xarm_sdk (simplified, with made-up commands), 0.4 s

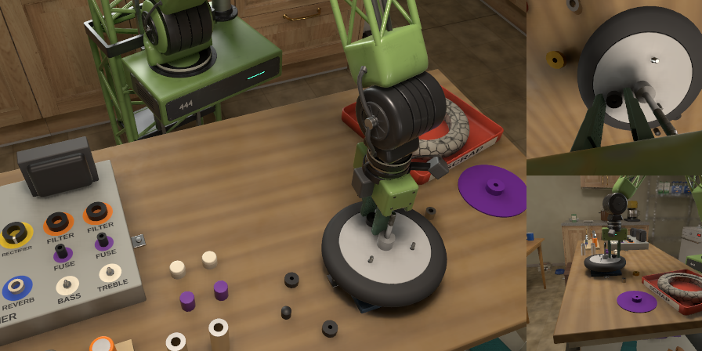R 764 -35 66, 0 0 -100, 95 -30 0, 30. Base. Camera 1106 -507 769, -55 40 -73, 58 81 0
arm.set_servo_cartesian([763.8, -34.5, 65.6, 179.8, 0.0, 72.5])
arm.set_gripper_position(248)
base.move(0.0, 0.0, 0.0)

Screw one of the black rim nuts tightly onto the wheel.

arm.set_servo_cartesian([763.7, -34.7, 65.8, 179.8, 0.0, 109.4])
base.move(-0.1, -0.2, 0.0)
